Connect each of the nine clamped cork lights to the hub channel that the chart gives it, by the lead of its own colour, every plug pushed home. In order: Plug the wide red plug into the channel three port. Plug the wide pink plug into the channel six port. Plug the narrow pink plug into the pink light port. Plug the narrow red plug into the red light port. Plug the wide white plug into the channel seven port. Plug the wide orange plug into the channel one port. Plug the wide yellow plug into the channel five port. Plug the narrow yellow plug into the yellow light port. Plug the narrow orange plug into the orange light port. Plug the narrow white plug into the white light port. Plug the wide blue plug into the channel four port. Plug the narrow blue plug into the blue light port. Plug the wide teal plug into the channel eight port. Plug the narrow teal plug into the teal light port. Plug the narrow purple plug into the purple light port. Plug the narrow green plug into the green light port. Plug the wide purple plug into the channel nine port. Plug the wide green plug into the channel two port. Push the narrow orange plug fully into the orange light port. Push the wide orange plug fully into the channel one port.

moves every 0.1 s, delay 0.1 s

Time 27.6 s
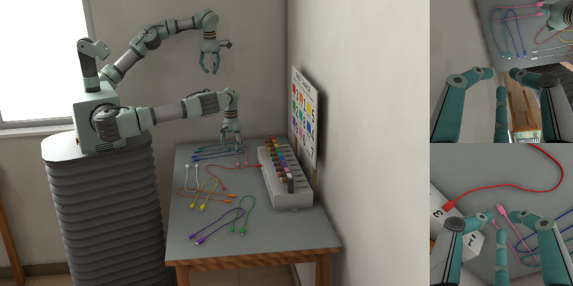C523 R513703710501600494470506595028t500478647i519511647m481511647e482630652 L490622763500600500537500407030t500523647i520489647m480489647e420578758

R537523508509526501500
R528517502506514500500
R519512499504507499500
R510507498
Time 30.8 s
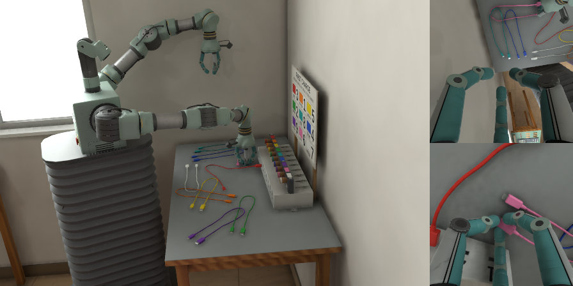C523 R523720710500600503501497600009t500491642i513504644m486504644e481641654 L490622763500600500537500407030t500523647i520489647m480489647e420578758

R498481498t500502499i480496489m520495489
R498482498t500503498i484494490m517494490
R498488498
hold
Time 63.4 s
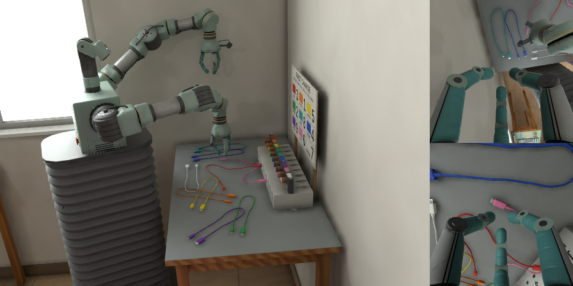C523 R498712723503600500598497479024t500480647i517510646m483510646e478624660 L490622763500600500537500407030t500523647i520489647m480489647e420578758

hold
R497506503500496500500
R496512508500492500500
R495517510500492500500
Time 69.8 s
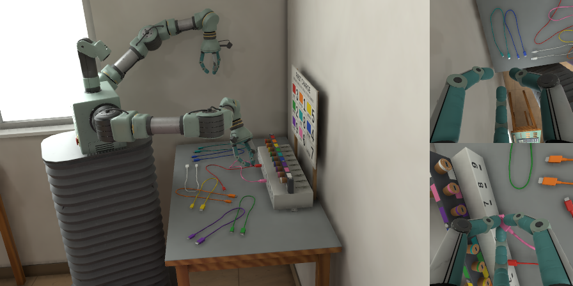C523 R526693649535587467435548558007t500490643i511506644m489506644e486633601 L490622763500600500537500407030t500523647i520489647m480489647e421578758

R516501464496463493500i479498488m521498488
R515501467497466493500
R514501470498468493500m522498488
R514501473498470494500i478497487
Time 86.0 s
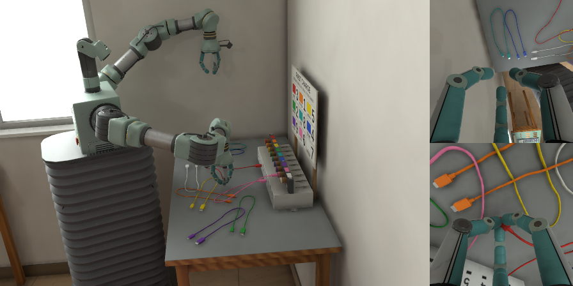C523 R496714654499600503479497598006t500492642i511503644m488504644e480645585 L490622763500600500537500407030t500523647i520489647m480489647e421578758

R499488500
R499476500m517494490
R500458499500500501500
R500444501499499501500
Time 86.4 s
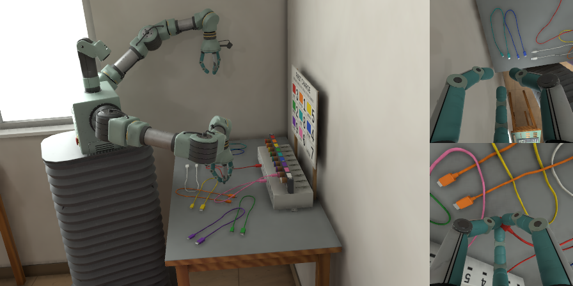C523 R496709654499600503479496598005t500492642i511503644m488504644e480642584 L490622763500600500537500407030t500523647i520489647m480489647e421578758

R504437508497494501500
R509438519493487500500
R517449534489478498500
R523460548486470496500i484495491
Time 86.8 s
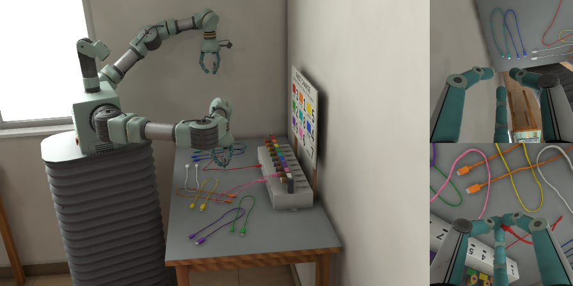C523 R498690658499600498468501595005t500492642i511503644m488504644e483629591 L490622763500600500537500407030t500523647i520489647m480489647e421578758

R527473557484464494500
R528482562484461492500m517495491e510493588
R529490563485460490500e505506586
R529495563487460488500
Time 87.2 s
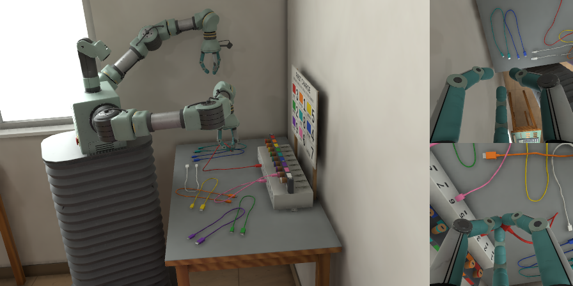C523 R508683676509598483435519573005t500492642i511503644m488504644e487625617 L490622763500600500537500407030t500523647i520489647m480489647e421579758

R531500562490461486500
R532505560492461485500
R532510556494463484500
R532513552496465484500
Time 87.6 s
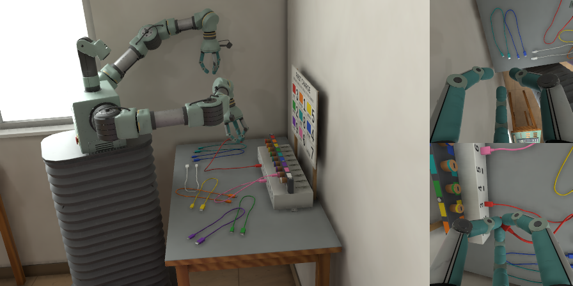C523 R519684695531593481415536538005t500492642i511503644m488504644e486632638 L490622763500600500537500407030t500523647i520489647m480489647e420578759

R532516546498467485500
R532518540500470486500
R531520532501474487500
R528520524502479489500
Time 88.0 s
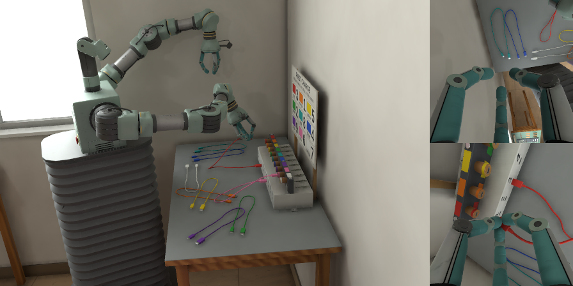C523 R530690710548587492413549508005t500492642i511503644m488504644e483643646 L490622763500600500537500407030t500523647i520489647m480489647e420578759

R524519515502485492500
R518516509
R512510504501495497500
hold
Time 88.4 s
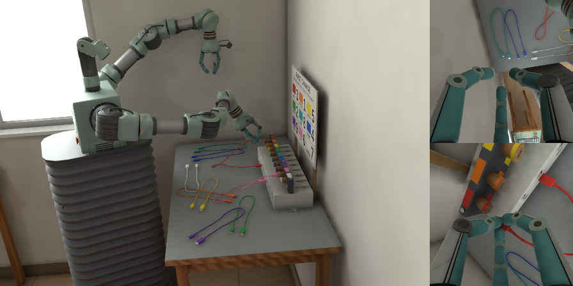C523 R537695714554584500416554497005t500492642i511503644m488504644e482648647 L490622763500600500537500407030t500523647i520489647m480489647e420578759

hold
hold
hold
hold
hold
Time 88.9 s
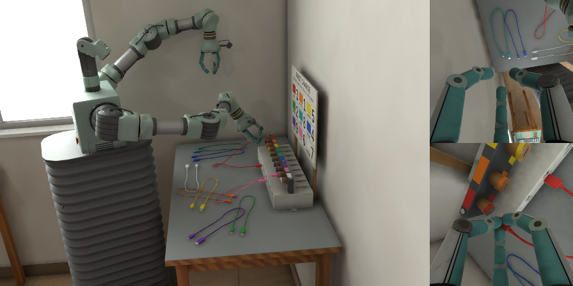C523 R538696714555584501416555496005t500492642i511503644m488504644e482648647 L490622763500600500537500407030t500523647i520489647m480489647e420578759

R498499498
hold
hold
Ri484496491
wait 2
R503498499
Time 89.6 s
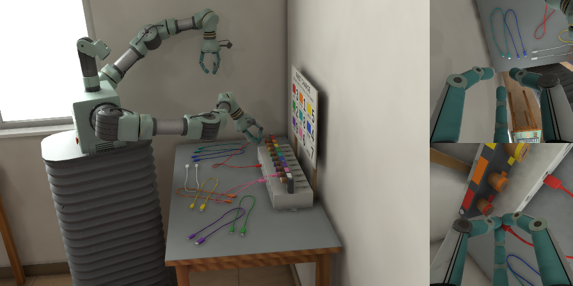C523 R538696714555584501416555496005t500492642i511503644m488504644e482648647 L490622763500600500537500407030t500523647i520489647m480489647e420578759

R506498499500501499500
R508498499
R507498499
R506498499500500499500
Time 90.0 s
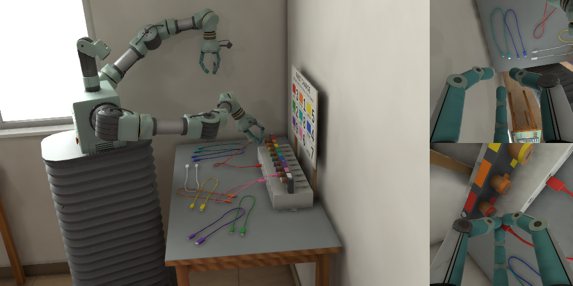C523 R540696714555583500417555497005t500492642i511503644m488504644e482648648 L490622763500600500537500407030t500523647i520489647m480489647e420578759

R505498499
R504499499
R504498499
hold
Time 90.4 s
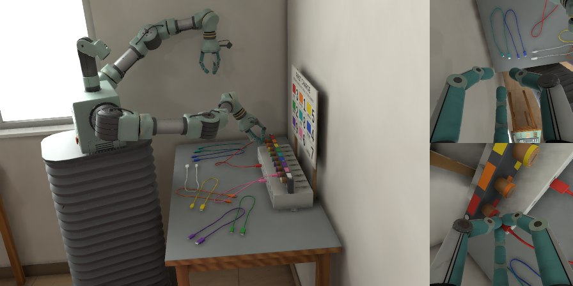C523 R541696714556583500417556496005t500493642i511504644m488504644e482648649 L490622763500600500537500407030t500523647i520489647m480489647e420578759

Ri484495491m517494490
R502499499
Ri484494491
hold
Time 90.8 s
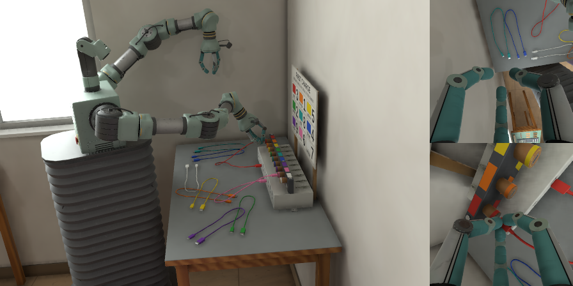C523 R542696714556583500417556496005t500493642i511504644m488505644e481648649 L490622763500600500537500407030t500523647i520489647m480489647e420578759

hold
R501499498501500490500t500508495i481492488m520492487
R501500498501500480500t500510493i478491485m523490484
R501500498501500472500i477490485
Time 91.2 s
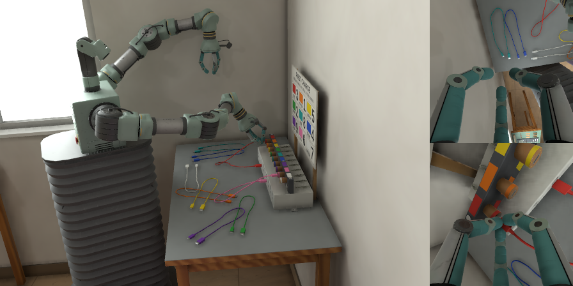C523 R542696714562579500421562497003t500496640i511503643m489504643e482649648 L490622763500600500537500407030t500523647i520489647m480489647e420578759

R501502498501500469500t500507495i476492484m523491484
R503502498502501467500t500504498m524491484
R505502498502500468500t500502499i475492484
R507501499502500476500m525492484
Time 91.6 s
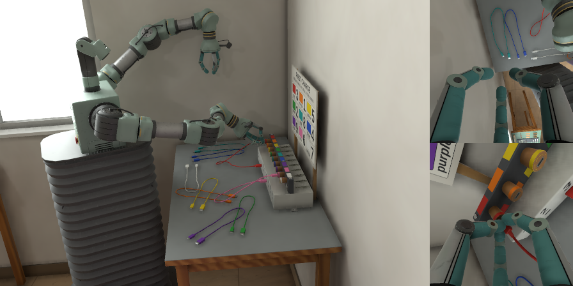C523 R543696714584554501446584498000t500499638i511503643m489503643e481656645 L490622763500600500537500407030t500523647i520489647m480489647e421578759

R508499499501500486500
Rt500501500i476493485
Ri476493485m525493484
R503498498
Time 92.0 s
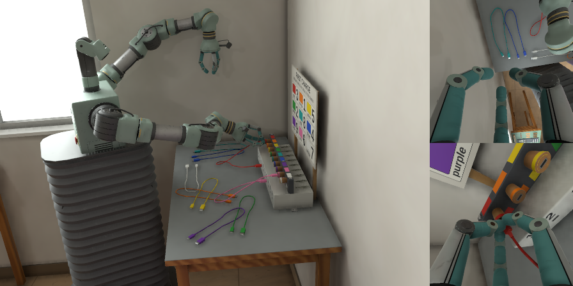C523 R543696714589545501455589498000t500499638i511504643m489504643e480659645 L489622763500600500537500407030t500523647i520489647m480489647e421578758

R498498498t500503498i477489484m522490485
R496498498
R495498498i477490484
Rt500504498i477492485
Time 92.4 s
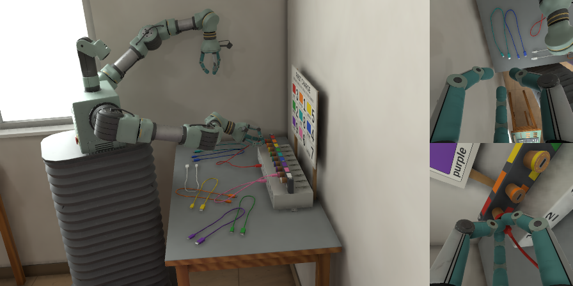C523 R543696714590544501456590498000t500498638i511502643m488502643e480659645 L490622763500600500537500407030t500523647i520489647m480489647e421578758

R497497498t500503498i482494489m517494490
Rt500501499i494498497m506498497
Rt500499500i501500500m500501500
Rt500498500i502501500m499501500
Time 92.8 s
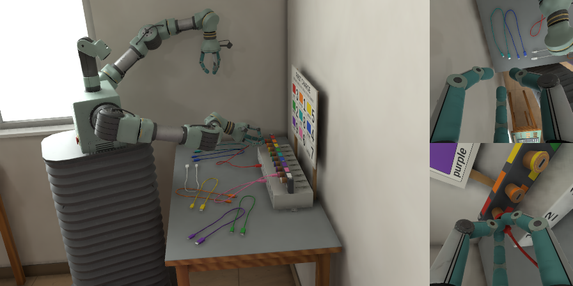C523 R542696714590544501456590498002t500498638i512502644m487503644e480659644 L490622763500600500537500407030t500523647i520489647m480489647e420577759

Rt500497501i502502500m498502500
Rt500495501i503503500m497502500
Rm498502499
Rt500498500i502501500
